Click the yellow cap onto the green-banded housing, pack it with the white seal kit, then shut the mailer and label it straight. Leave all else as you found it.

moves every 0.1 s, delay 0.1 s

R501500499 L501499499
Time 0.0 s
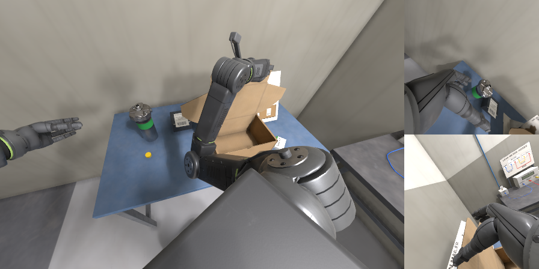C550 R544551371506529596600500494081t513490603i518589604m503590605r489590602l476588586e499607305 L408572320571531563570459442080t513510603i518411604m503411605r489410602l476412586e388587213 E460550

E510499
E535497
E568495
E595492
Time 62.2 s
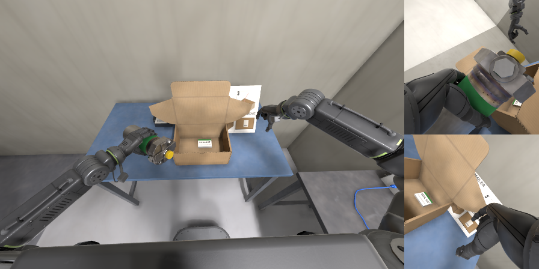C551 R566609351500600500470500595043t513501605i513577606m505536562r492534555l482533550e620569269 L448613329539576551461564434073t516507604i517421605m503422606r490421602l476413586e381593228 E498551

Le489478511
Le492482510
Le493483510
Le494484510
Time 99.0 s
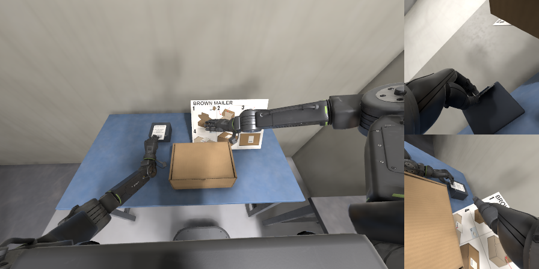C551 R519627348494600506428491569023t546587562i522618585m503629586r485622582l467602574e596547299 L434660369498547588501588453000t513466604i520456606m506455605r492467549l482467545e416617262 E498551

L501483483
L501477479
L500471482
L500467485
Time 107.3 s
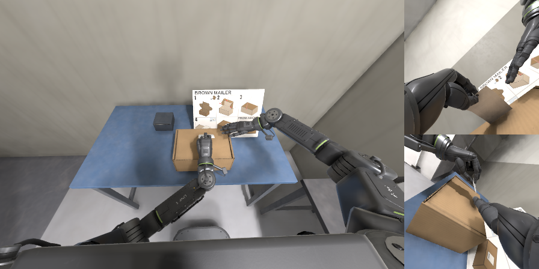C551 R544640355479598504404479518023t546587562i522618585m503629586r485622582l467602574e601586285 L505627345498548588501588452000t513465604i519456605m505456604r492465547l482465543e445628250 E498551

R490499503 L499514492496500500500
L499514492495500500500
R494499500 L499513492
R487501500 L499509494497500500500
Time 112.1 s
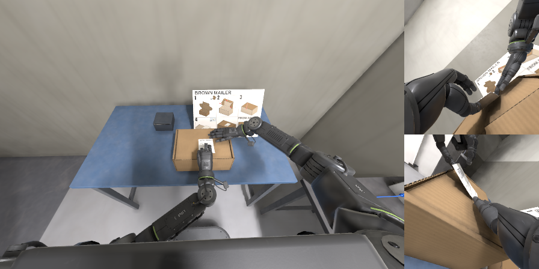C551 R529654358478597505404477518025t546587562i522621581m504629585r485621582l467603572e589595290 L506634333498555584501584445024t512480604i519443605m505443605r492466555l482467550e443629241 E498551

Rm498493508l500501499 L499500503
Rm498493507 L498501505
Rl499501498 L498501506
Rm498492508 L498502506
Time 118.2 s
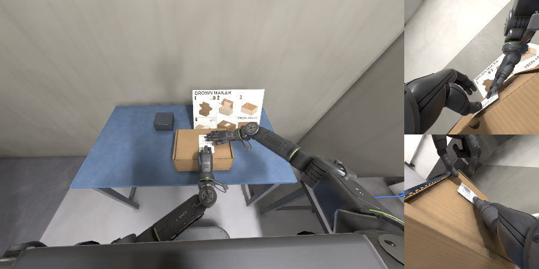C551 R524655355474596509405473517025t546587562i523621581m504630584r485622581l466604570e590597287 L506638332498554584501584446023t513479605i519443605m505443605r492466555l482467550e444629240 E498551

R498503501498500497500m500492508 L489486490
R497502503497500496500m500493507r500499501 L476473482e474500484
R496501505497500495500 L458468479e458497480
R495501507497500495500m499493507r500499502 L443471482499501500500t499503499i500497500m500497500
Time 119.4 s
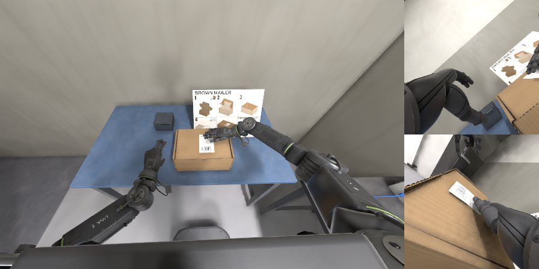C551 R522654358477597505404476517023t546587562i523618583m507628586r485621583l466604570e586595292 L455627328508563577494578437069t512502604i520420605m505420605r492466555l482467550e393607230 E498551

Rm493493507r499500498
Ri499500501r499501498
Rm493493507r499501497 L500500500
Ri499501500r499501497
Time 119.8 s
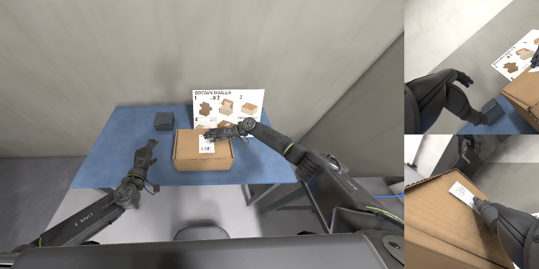C551 R522654358477597505404476517024t546587562i522619583m505628586r485621584l466604570e586595292 L449627328510564576492577436070t512502605i520420605m505419605r492466555l482467550e388602230 E498551

R497503500i500499501m494493507r499501497
R492503498i500498502r499502496
R491503492i500497503r499502495
R493504484498502497500i501502497r499503494
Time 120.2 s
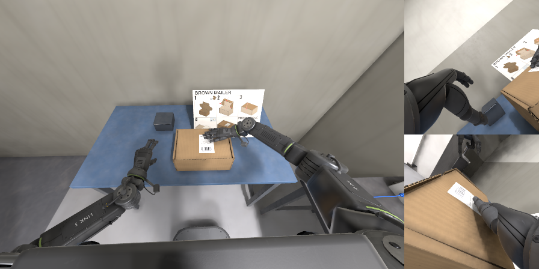C551 R521654358477597505404476517024t546587562i521619584m501628586r485621583l466604570e586595292 L449627328509564576492577436070t512502605i520420605m505419605r492466555l482467550e388602230 E498551

R496505476m498494506r500503495
R498505470499502497500i503503496r501500501
R500505468i503502497m504494507r501498503e520496487
R501504468499501498500i503501497m505494508r501498503
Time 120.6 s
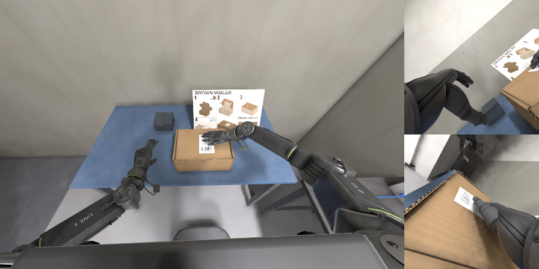C551 R519654351478597505405477520024t546587562i521620582m494629585r484624578l466604570e591596287 L449627328509564576492577436070t512502605i520420605m505419605r492466555l482467550e388602229 E498551

R501504468499501498500i503501498m506493508r501499502
R501504468499502498500i502501497m506494508r501499501
R501504470i502501497m507493508
R503504471499501498500i501501497m507494507r500500499
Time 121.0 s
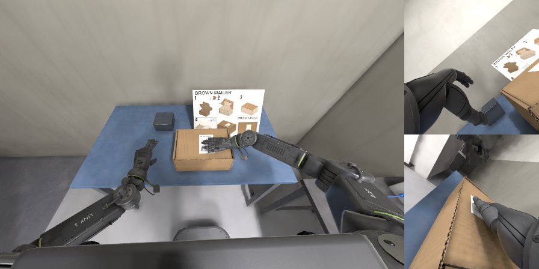C551 R519654341478597506405477523025t546587562i523620582m497630584r485623581l466604570e598594282 L449627328509564576492577436070t512502605i520420605m505419605r492466555l482467550e388602229 E498551

R509504477i501500497m508493508r500499501
R517503485499500498500i501501496m507494507r500500501
R522503493i500501496m507493507r500500501
R525503499i499500501m506492508r500499502
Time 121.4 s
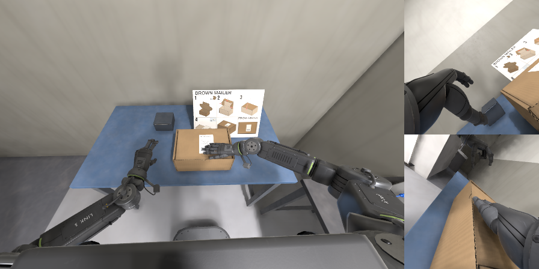C551 R522655333479597506406478525026t546587562i524621580m503631584r485623580l466604570e603593278 L449627328509564576492577436070t512502605i520420605m505419605r492466555l482467550e388602229 E498551

R521502507r500499501
R515502514499499499500i499500501m502490510
R508501521499499499500i499499502
R503501525499498498500m498490510r500498502
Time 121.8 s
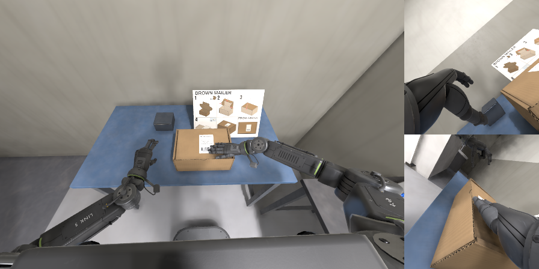C551 R529655335479597506406478524026t546587562i523621580m511630584r485623580l466604570e605592276 L449627328509564576492577436070t512502605i520420605m505419605r492466555l482467550e388602230 E498551

R502501527m495490510r500497503
R501501527499499498500m494490510
R500502527i499500499m492490510e483500519
R500502528499499498500m492490510r500498502
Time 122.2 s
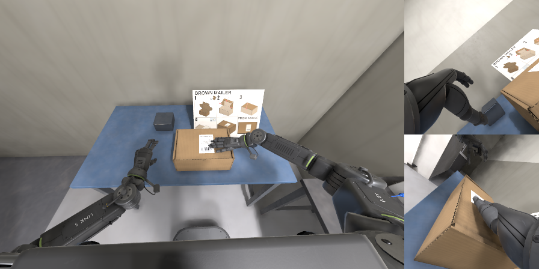C551 R529654344478597505405477521024t546587562i523621581m513628585r486622582l466604570e600594281 L449627328509564576492577436070t512502605i520420605m505419605r492466555l482467550e388602230 E498551

R501502528i499500500m491490510r499498503
R501502528500499497500m490490510
R503493520500501497500i500500501r499498502
R506480510499502497500m490491510r499499501
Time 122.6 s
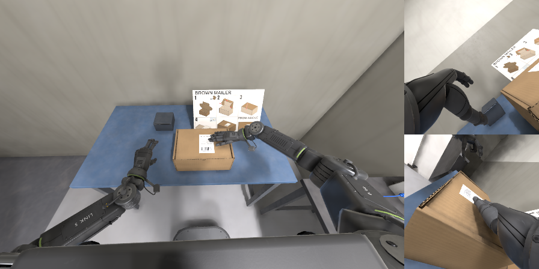C551 R529654354477597505405477519024t546587562i522621581m510628586r486621582l466604570e593594287 L449627328509564576492577436070t512502605i520420605m505419605r492466555l482467550e388602230 E498551

R511470501499504497500m491492508
R516465495500505498500i500501499m493495505r500502498
R524467488500507499500m501506494
R532472483500508500500m504509491e535479478
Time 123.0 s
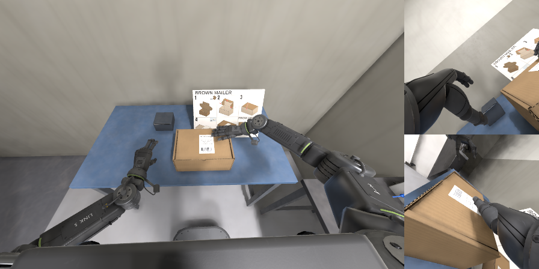C551 R532645355480598505405479522020t546587562i522621581m499619595r485621583l466604570e598590286 L449627327509564576492577436070t512502605i520420605m505419605r492466555l482467550e388602229 E498551

R541477479499510500500m505509491
R546480477500511500500
R549481475500512500500
R550481474500512500500
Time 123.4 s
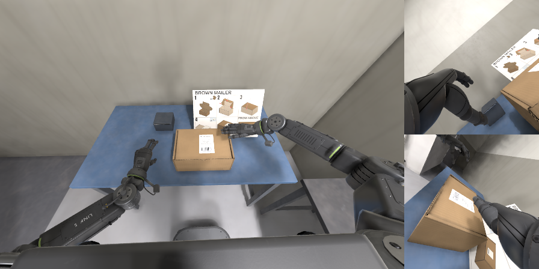C551 R546636349481598508408479533025t546587562i522622580m503629586r485621582l466604570e611582277 L449627328509564576492577436070t512502605i520420605m505419605r492466555l482467550e388602229 E498551

R538486480499509500500
R521492488
hold
hold
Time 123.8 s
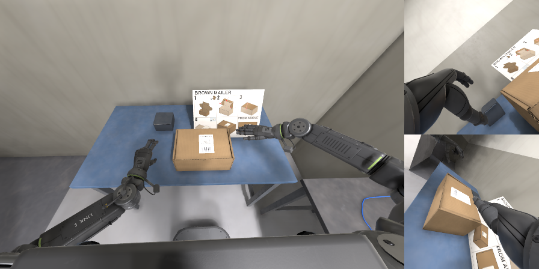C551 R559631342482598510413479544025t546587562i522622580m503629586r485621582l466604570e620575266 L449626328509564576492577436070t512502605i520420605m505419605r492466555l482467550e388602230 E498551

hold
hold
hold
hold
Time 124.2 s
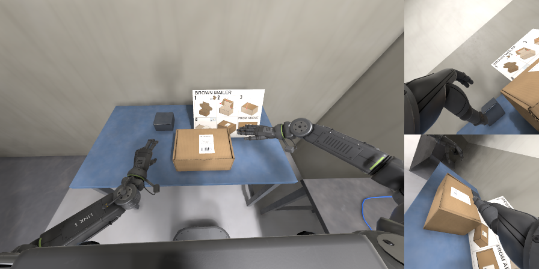C551 R560631342482598509413480544025t546587562i522622580m503629586r485621582l466604570e620574265 L449627328509564576492577436070t512502605i520420605m505419605r492466555l482467550e388602229 E498551

hold
hold
hold
hold
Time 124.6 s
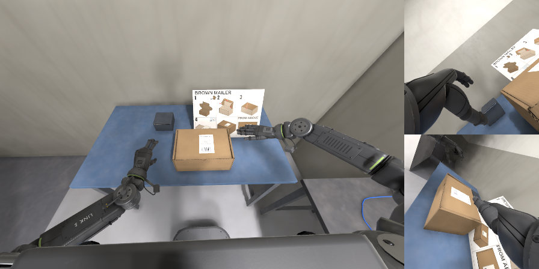C551 R560631342482598509413480544025t546587562i522622580m503629586r485621582l466604570e620574265 L449627328509564576492577436070t512502605i520420605m505419605r492466555l482467550e388602229 E498551

hold
hold
hold
hold
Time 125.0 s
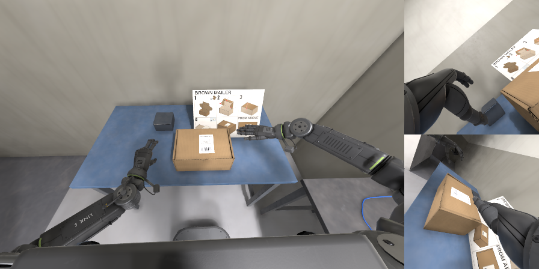C551 R560631342482598509413480544025t546587562i522622580m503629586r485621582l466604570e620574265 L449627328509564576492577436070t512502605i520420605m505419605r492466555l482467550e388602229 E498551

done
